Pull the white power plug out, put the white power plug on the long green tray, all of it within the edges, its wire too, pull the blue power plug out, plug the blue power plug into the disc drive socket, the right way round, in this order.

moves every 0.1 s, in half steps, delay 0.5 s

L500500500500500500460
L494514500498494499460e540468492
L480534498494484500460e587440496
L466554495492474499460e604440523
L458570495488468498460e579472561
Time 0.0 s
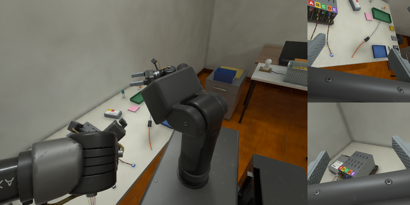C536 R464595439401507493493507600110e568640440 L458595342476553581575457550110e431530255

L447586496484464497500e553500590
L437598499482462496500e534520605
L435602500482464496500
L435602500482466496500
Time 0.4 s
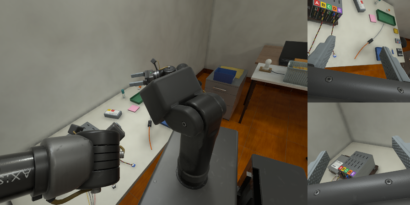C536 R464595439401507493493507600110e568641440 L455599342471555578571458556071e439524255

L434600502480470496500
L431600505481474494500
L430600509481480494500e449574555
L426596514480486496500e432584541
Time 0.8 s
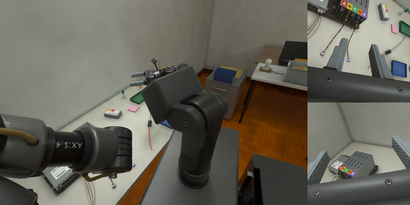C536 R464595439401507493493507600110e568640440 L445617342455563563554463575038e451522270

L427594519480494496500e414596525
L426590522482500496500e408600511
L424586526482508496500e411604497
L423582532482514496500e420600489
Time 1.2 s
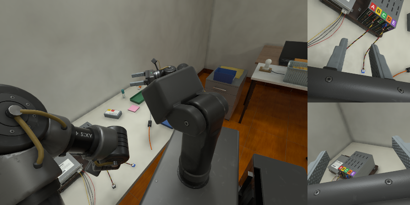C536 R465595439400507493493507600110e568640440 L432637343447572545537472589038e446534287

L419578537482522498500e435590488
L420570541483530501500
L425560543484534503500e454578485
L437546539487532502500e463564484
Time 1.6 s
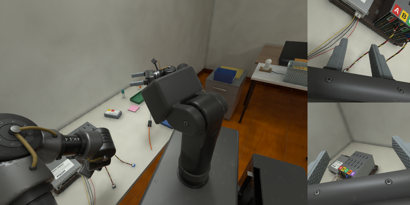C536 R464595439401507493493507600110e568640440 L417655347447578533533483593038e431552293

L455532530491526501500
L474514515
hold
hold
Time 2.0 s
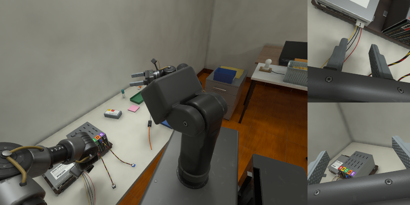C536 R464595439401507493493507600110e568641440 L401670354453583530548495588038e418569291

hold
L497516503
L494534506e492540506
L491550510e488558505
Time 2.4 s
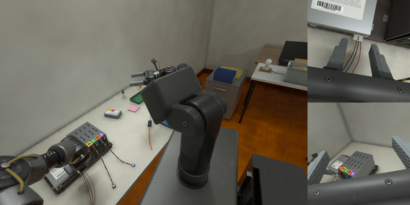C536 R464595439401507493493507600110e568640440 L393676359457584532559500580038e413579289

L489552509e490558505
L491546508e496546507
L491534508501500503500e498536506
L493528508e499532504
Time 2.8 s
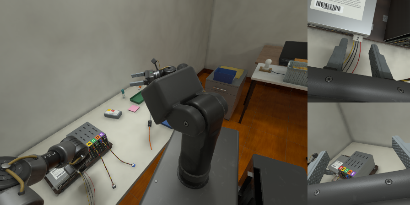C536 R464595439401507493493507600110e568641440 L393678359457584532560500580038e413580289

L492524506e497528501
L495516503e497520501
Le498508499
L500500500
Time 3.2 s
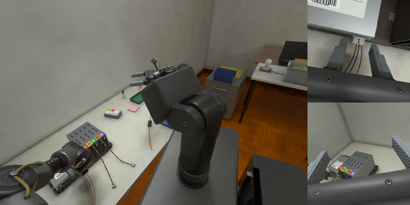C536 R464595439401507493493507600110e568641440 L391687361457584532559500580038e411590290

L500500500500500500461
L500500500
hold
hold
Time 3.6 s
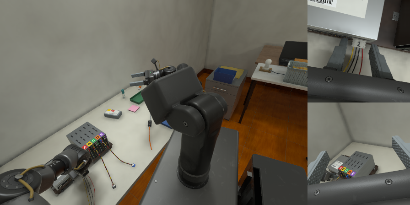C536 R464595439401507493493507600110e568640440 L390691362456584533559500580038e411595291

hold
hold
hold
hold
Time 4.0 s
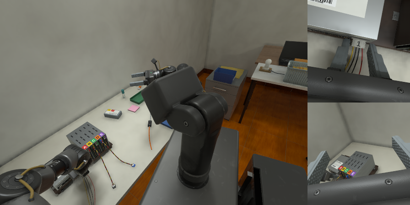C536 R464595439401507493493507600110e568641440 L390692362456584532559500580025e411596291

L508498496
L513498492
L521498486
L527498481
L535498477
L538498474
hold
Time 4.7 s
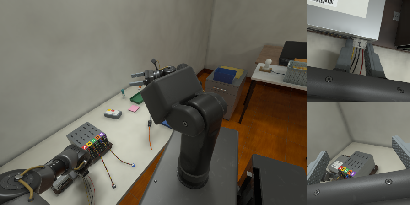C536 R464595440401507493493507600110e568641440 L390692362455583533559500581022e411596291

hold
hold
hold
hold
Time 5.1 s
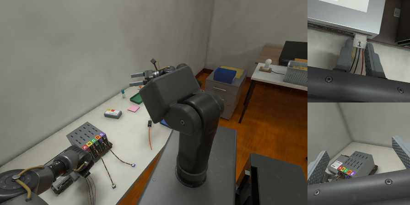C536 R464595440401507493493507600110e568641440 L393692360455583533559500581022e410595290

L503496497
L507488492
L513476485
L520458477
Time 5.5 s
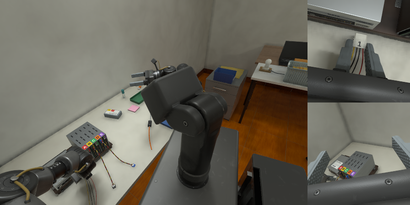C536 R464595440401507493493507600110e568641440 L395692358456584533559500580022e410595290

L526444471
L532428466
L535418463
L536404459e510412474
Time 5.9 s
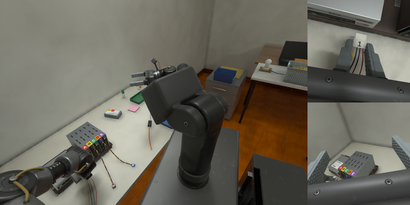C536 R464595439401507493493507600110e568641440 L396690357456584533559500580022e410594289

L538400460e517406474
L532402464e519410473
L526406471
L519410479
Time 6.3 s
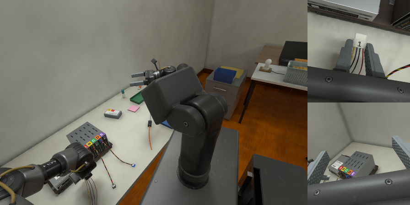C536 R464595439401507493493507600110e568641440 L401678352456583533560500580022e409585286

L513412485
L511412491
L509412492499500497500
L509414497497498497500e531440470
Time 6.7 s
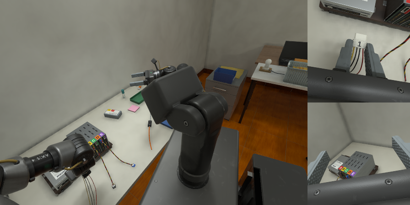C536 R464595439401507493493507600110e568641440 L408659344456583533560500580022e411568280

L510412501497498497500
L515412507497496497500
L518414508497496497500
L522424509499494497500
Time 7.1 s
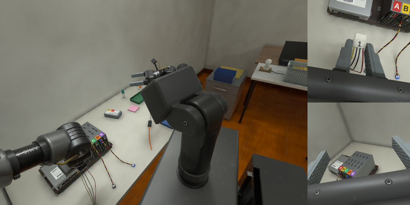C536 R464595439401507493493507600110e568641440 L411642342456584533560500580022e415555274

L524432510499494497500
L523446507499494497500e544458501
L517460505e546458500
L510478503e532472498
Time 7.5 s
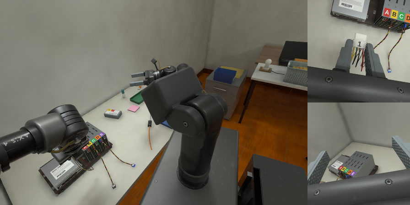C536 R464595439401507493493507600110e568641440 L413624342457585530558500581022e422544269

L504492501
hold
hold
hold
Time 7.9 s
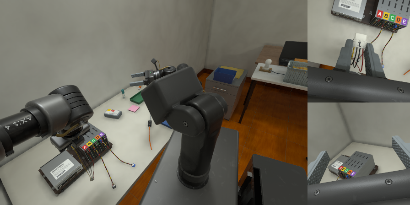C536 R464595439401507493493507600110e568641440 L418612344458586528555500584022e429536269

hold
hold
B500500498
B500500493
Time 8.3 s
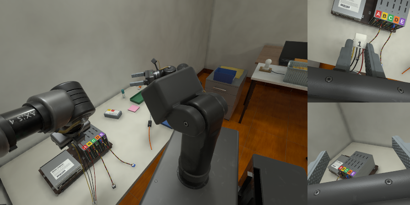C536 R464595439401507493493507600110e568641440 L419610344458586528555500584022e433532268

B500500484
B500500474
R504500501 B500500465
L501498503 B500500456
